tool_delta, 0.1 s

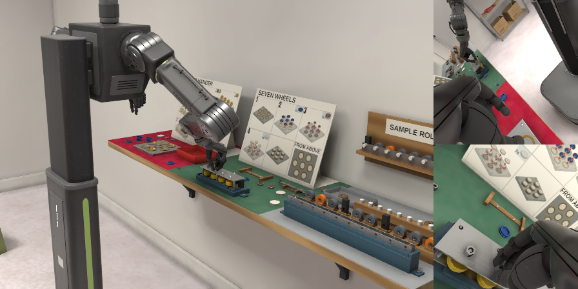R -1 573 1779, 0 100 0, 88 0 48, 1, tips 13 31 104, 20 45 106, 5 43 105, -9 36 47, -19 35 43. L -344 460 2191, 0 100 0, -47 0 88, 18, tips 13 -18 104, 13 -61 106, 6 -37 62, -8 -34 55, -18 -33 50. Base. Camera 640, 0 27 96, 100 -1 0

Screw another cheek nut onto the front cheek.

R500500500500499503499t499506498i499496498m500497499r500500500l500500500 L500500500500500500499t500500500i500500500m500500500r500500499l500500500 B500500500
